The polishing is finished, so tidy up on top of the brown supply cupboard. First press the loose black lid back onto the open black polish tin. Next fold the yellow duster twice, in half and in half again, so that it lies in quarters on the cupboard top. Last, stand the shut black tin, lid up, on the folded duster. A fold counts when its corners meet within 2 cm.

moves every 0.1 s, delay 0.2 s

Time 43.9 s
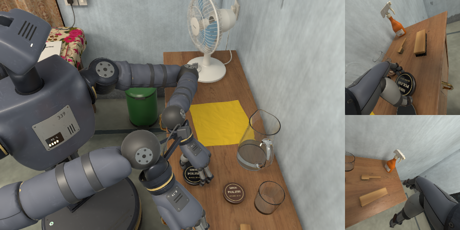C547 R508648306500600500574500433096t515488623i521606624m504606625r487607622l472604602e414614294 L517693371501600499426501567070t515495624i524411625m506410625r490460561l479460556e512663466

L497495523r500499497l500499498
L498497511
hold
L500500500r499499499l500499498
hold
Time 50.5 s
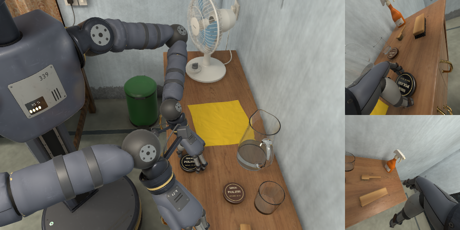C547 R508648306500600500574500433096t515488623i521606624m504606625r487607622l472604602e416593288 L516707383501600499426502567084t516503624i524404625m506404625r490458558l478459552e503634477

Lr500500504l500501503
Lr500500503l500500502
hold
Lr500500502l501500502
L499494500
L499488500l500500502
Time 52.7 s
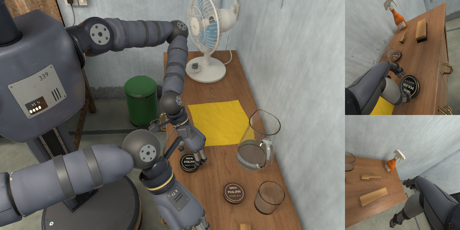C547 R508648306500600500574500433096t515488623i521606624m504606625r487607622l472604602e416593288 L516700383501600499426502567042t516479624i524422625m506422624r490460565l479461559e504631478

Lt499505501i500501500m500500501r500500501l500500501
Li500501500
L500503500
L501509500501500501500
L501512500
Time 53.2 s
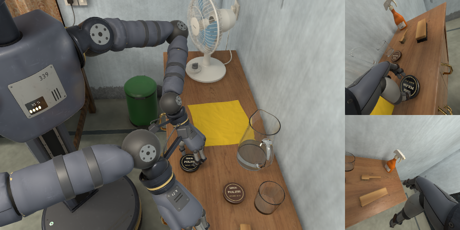C547 R507648306500600500574500433096t515488623i521606624m504606625r487607622l472604602e416593288 L516701383501600499426501567044t515483625i524424625m506423625r490460566l478461560e504631478

L500512500
L499512500
L500511500e500503497
L500514501e500503497
L500518501t501499500i500499500e500505497
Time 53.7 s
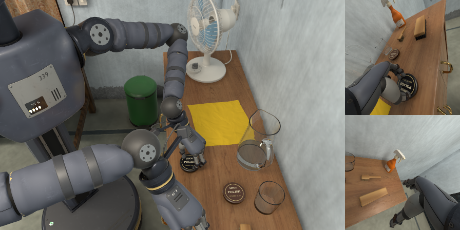C547 R507647306500600500574500433096t515488623i521606624m504606625r487607622l472604602e416592288 L516705382501600500426501568044t514483624i524425625m506424625r490460566l478461560e504633477

L500519502e499507498
Lt502498500
L500515503i501498501m501499501
L500507503t503498501
L500499502t503498501i501497501
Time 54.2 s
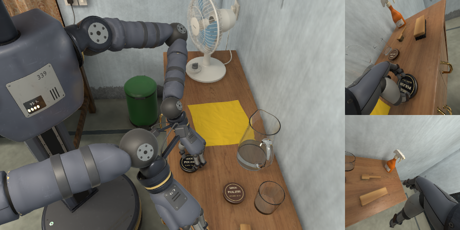C547 R507648306500600500574500433096t515488623i521606624m504606625r487607622l472604602e416592288 L516705382501600499426501568044t514484624i523425625m506424625r490460566l478461560e504633477

L500492501t502498501m500499501
R500499500 L500488501t501499500i500499500
L499490500t499501500i499501500
Lm500501500
L500499500m500501499
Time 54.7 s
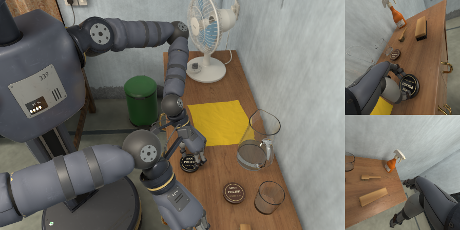C547 R507648306500600500574500433096t515488623i521606624m504606625r487607622l472604602e416592287 L516701383501600500426500567044t516482625i524422626m507423626r490460566l478461560e504631478

L501500500
hold
hold
L499500500t500508500i500493500m500492500
L499500500499500499500t500516500i500484500m500484500
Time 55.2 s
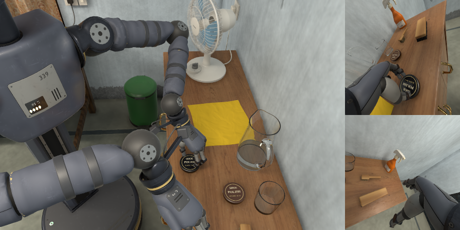C547 R507648306500600500574500433096t515488623i521606624m504606625r487607622l472604602e416592287 L516701383501600500426500567045t515483625i523423626m507423625r490460566l478461560e504631478

Lt500521500i500479500m500479500
Li500485499
L500500500
hold
hold
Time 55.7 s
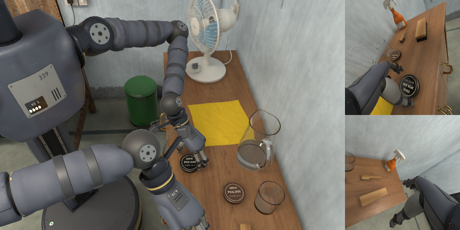C547 R507648306500600500574500433096t515488623i521606624m504606625r487607622l472604602e416592287 L516701383501600499426502567089t515505625i524401625m507401625r490460566l478461560e504631478

L500501500
L500502500
L499503500
L499506500
L500508500
L500510500
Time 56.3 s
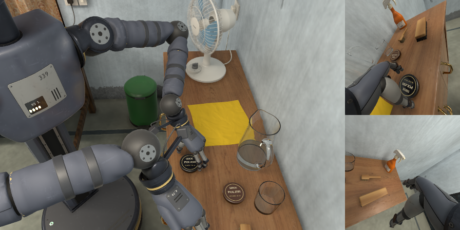C547 R507648306500600500574500433096t515488623i521606624m504606625r487607622l472604602e416592287 L516703383501600499426502567089t515505625i524401625m507401625r490460566l478461560e504632478

L499511500
L499510500
L500507500
L500504500
hold
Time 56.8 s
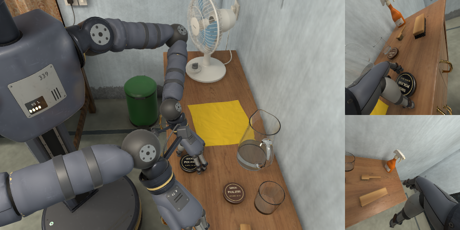C547 R507648306500600500574500433096t515488623i521606624m504606625r487607622l472604602e416592287 L516708383501600499426502567089t515505625i524401625m507401625r490460566l478461560e503634477

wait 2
Lt500496500i500506500m500505500
hold
Li500506500m500505500
Lt500497499i500506500m500505500
Lt500497500i500506500m500505500
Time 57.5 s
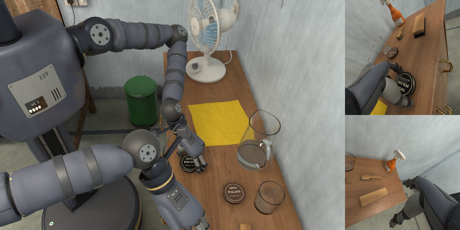C547 R507648306500600500574500433096t515488623i521606624m504606625r487607622l472604602e416592287 L516708383501600499426502567078t515501625i523409625m507407625r490460566l478461560e503635477

Lt500496500i500506500m500505500
Lt500495500i500501500m500505500
Lt499500500m500505500
Lt500496500i500503500m500502500
Lt500489501i500507501m500504500r500500498l501500498
Lt501481500i500509500m500507499r500500497
Lt501480500i499509500m500508499r500500497l501500497
Li499510500m500509499r500500497
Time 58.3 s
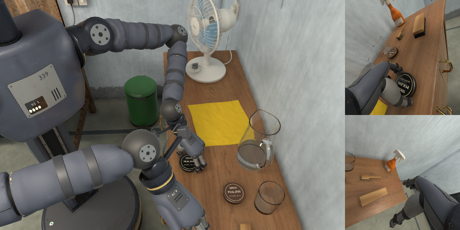C547 R507648306500600500574500433096t515488623i521606624m504606625r487607622l472604602e416592287 L516708383501600499426502567070t515498624i524413625m507412625r490460564l479461557e503635477

Lr500500497l501500498
Lr500500497l500500498
Lr500500497l500500498
hold
Lr500499497l500499498
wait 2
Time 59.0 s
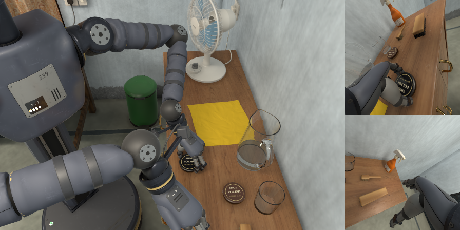C547 R507648306500600500574500433096t515488623i521606624m504606625r487607622l472604602e416592287 L516708383501600499426502567070t515498624i524413626m507412625r490460559l479460554e503635477

L500498500r500499499l500499498
L500495500
L500493500
L500492500r499499499
L500493499
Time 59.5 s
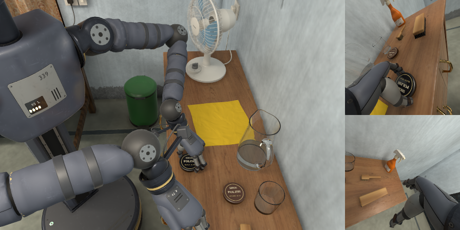C547 R507648306500600500574500433096t515488623i521606624m504606625r487607622l472604602e416592287 L516707383501600499426502567070t515498624i524413626m507412625r490459557l478459551e503634477

hold
L500499500
hold
hold
L497495509
L494490520
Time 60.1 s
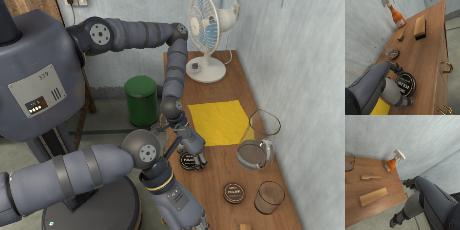C547 R507648306500600500574500433096t515488623i521606624m504606625r487607622l472604602e416592287 L516705383501600499426502567070t515498624i524413626m507412625r490458556l478459551e503633477

L492488534500499500500
L491490545500498500500
L492494551500497500500
L494498552500497501500
L495500552500497501500
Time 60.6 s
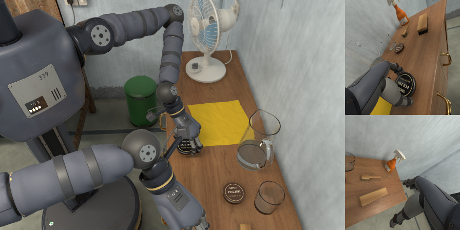C547 R507648306500600500574500433096t515488623i521606624m504606625r487607622l472604602e416592287 L513700402502600499424502565070t515498624i524413626m507412625r490458556l478459551e497614490

L495500552500497500500
L495500553500497500500
L496500553500497500500e477465511
L496500553500497500500e474473512
L495500552500497500500e471479513
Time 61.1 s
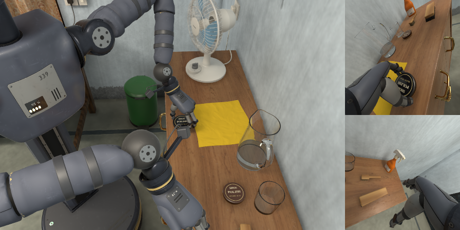C547 R507648306500600500574500433096t515488623i521606624m504606625r487607622l472604602e416592287 L510700434502600499420502560070t515498624i524413626m507412625r490458556l478459551e487590497

L495500553501497500500
L495500553501497501500
L495500553500497501500
L495501551500497500500
L495508543501497500500
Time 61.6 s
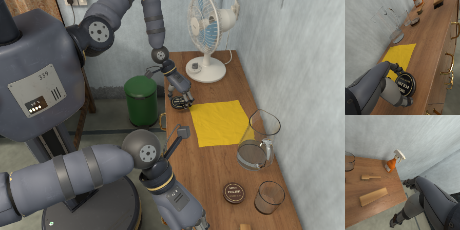C547 R508648306500600500574500433096t515488623i521606624m504606625r487607622l472604602e416592287 L507700460501600499417501556070t515498624i524413626m507412625r490458556l478459551e466582506

L496515532
L499517517500499500500
L500516505
L501509500
hold
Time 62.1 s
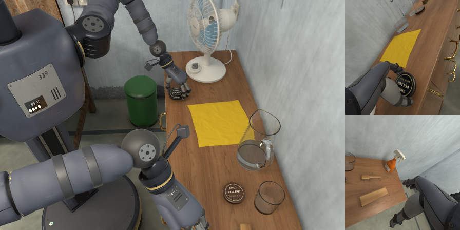C547 R507648306500600500574500433096t515488623i521606624m504606625r487607622l472604602e416592287 L505708475501600499415501553070t515498624i524413626m507412625r490458556l478459551e447595514

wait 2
L500500500t501486500i499507499m500506499r500499500
Lt500495500i500502500m500502500
Lt500501500i500499500m500499500r500501500
Lt500502500i500498500m500498500r500501500
Lt500503500i500497500m500497500
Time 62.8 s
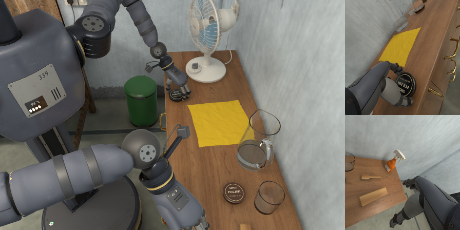C547 R507648306500600500574500433096t515488623i521606624m504606625r487607622l472604602e416592287 L506708475501600499415501553075t515500624i524411625m507410625r490458556l478459551e448595514

Lt500504500i500496500m500496500
Lt500504500i500492500m500493500r500500503l500500503
Lt500502500r500501504l500501503
Lr500501507l501502506
Ll501501503
Lr500500504l500500503
Lr500500502l500500502
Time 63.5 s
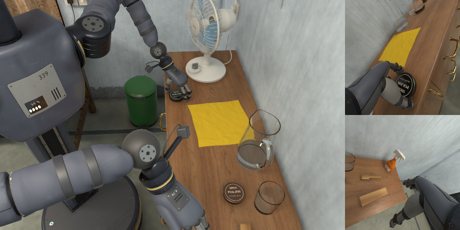C547 R507648306500600500574500433096t515488623i521606624m504606625r487607622l472604602e416592287 L506708475501600499415501553086t515504624i524403625m507403625r490460562l478460556e448595514

L500498500r500500502
L500490499
L501481498l501500501
L505477490
L508478481501499501500
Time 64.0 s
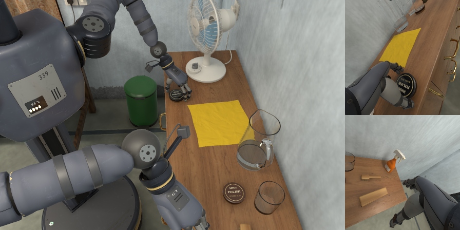C547 R507648306500600500574500433096t515488623i521606624m504606625r487607622l472604602e416592287 L506704475501600500415501553086t515504624i524403625m507403625r490460566l478460559e447591513

L512484472501499503500l500501501e552466477
L517493464501499503500e554480475
L519497459502498503500e552491474
L519499456503497504500e550496472
L519498454502497504500e546499471
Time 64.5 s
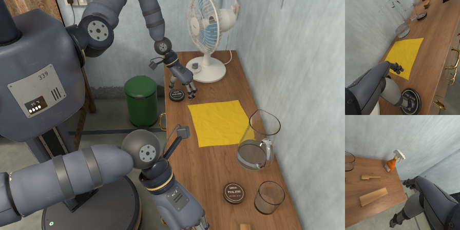C547 R508648306500600500574500433096t515488623i521606624m504606625r487607622l472604602e416592287 L513697458497600502414496552086t515504624i524403625m507403625r490460566l479461560e473577501

L519498454502498503500e541501471
L518498458502498503500
L514499468501498502500
L509498479500499501500
L504498490
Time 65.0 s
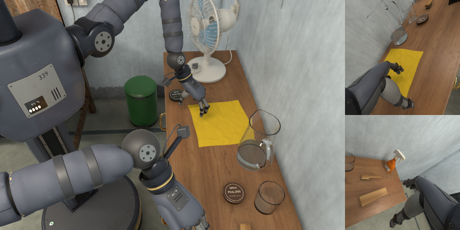C547 R508648306500600500574500433096t515488623i521606624m504606625r487607622l472604602e416592287 L523696436490599506413488548086t515504624i524403625m507403625r490460566l479461560e493578487

L501499497
hold
hold
L501507500500503500500t500493500i500506500m500506500
L501514502500507501500t500487500i500512500m500512500
